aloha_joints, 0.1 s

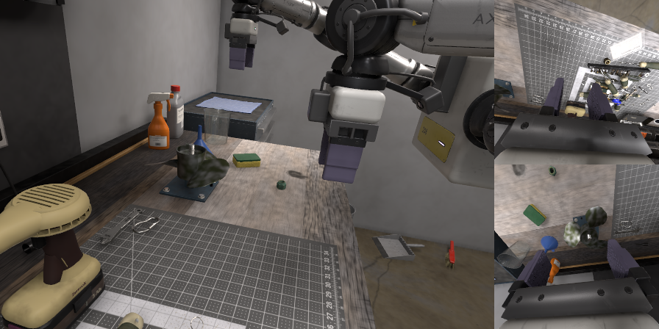R joints 115 -1 -102 49 -63 98 -131, 613 22 379, 0 0 -100, 0 100 0, 94. L joints -4 110 12 117 112 -88 34, 377 449 296, 0 -1 -100, -8 100 -1, 42. Torso joints 380. Camera 430 837 438, 16 -91 -38, -97 -21 9
[-0.063, 1.919, 0.207, 2.043, 1.950, -1.530, 0.592, 0.44, 2.015, -0.009, -1.779, 0.857, -1.099, 1.709, -2.290, 1.00, 0.380]

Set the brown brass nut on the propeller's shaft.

[-0.032, 1.833, 0.110, 2.000, 1.836, -1.531, 0.558, 0.44, 2.015, -0.009, -1.779, 0.856, -1.099, 1.709, -2.290, 1.00, 0.380]
